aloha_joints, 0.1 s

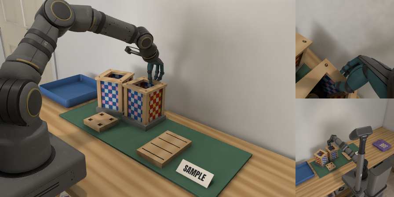R joints -33 48 -46 78 -126 -35 155, 647 50 179, -1 5 -100, 100 -3 -1, 21, tips 13 15 104, 18 49 106, 3 50 105. Torso joints 575. Base. Camera -167 -582 559, 71 58 -41, 64 -77 3
[-0.581, 0.840, -0.810, 1.355, -2.204, -0.617, 2.699, 0.26, 0.013, 0.015, 0.104, 0.018, 0.049, 0.106, 0.003, 0.050, 0.105, 0.575, 0.000, 0.000, 0.000]

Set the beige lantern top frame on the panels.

[-0.576, 0.850, -0.802, 1.355, -2.195, -0.609, 2.692, 0.08, 0.014, 0.033, 0.101, 0.017, 0.037, 0.101, 0.004, 0.045, 0.103, 0.575, 0.000, 0.000, 0.000]
